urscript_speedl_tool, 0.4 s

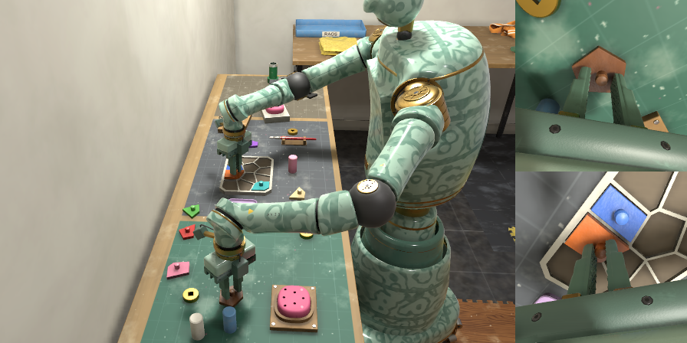R -78 810 1254, -1 100 0, 64 0 76, 13. L -68 821 756, -1 100 0, 75 1 66, 25. Camera 847, 0 55 84, 100 1 0

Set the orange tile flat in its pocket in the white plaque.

speedl(in_tool([0.000, 0.000, 0.012, 0.00, 0.00, 0.00]), a=5) # right
rq_move(255) # right
speedl(in_tool([0.000, 0.001, 0.007, -0.01, 0.00, 0.00]), a=5) # left
rq_move(198) # left
